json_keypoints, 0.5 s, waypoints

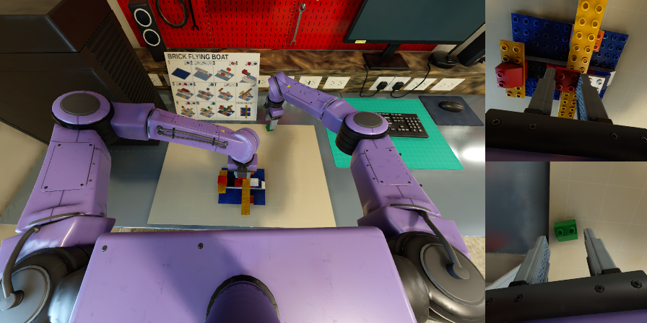R 640 -150 60, 0 0 -100, -97 -23 0, 48. L 354 -7 102, 0 0 -100, -8 -100 0, 31. Base. Head -1 63. Camera 113 -2 683, 45 -1 -89, -2 -100 0
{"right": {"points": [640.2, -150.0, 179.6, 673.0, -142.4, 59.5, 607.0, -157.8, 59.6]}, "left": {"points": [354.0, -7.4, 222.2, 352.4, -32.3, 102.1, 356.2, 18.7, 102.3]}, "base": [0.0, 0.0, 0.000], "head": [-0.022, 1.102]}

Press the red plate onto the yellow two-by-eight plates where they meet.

{"right": {"points": [640.4, -148.8, 179.7, 672.6, -141.5, 59.5, 606.7, -157.3, 60.0]}, "left": {"points": [334.9, -22.0, 211.0, 333.3, -42.0, 90.9, 336.1, -1.2, 91.0]}, "head": [-0.022, 1.100]}
